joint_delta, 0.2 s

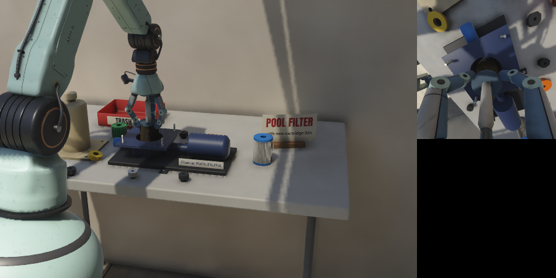R joints -5 20 104 -1 45 47, 453 41 869, -1 0 -100, 75 -66 -1, 49, tips 0 -32 147, 29 17 146, -29 16 146. Torso joints 192. Base. Camera -736 -735 1389, 83 41 -38, 44 -90 -1

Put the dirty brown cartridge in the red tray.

R500497497500506500485t500515495i483490494m516491494 B500500500
